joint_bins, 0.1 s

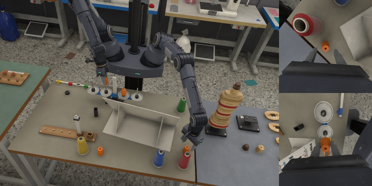R joints -3 24 10 132 -32 31 -50, 322 -130 181, 0 14 -99, -100 0 0, 33. L joints 16 71 -20 39 0 63 -66, 630 421 69, 0 0 -100, -71 -71 0, 58. Torso joints 570. Base. Camera 1326 176 1099, -71 -6 -70, -14 99 6

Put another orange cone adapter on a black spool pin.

128 129 127 128 127 127 129 54 128 128 128 128 128 128 128 134 128 128 128 128
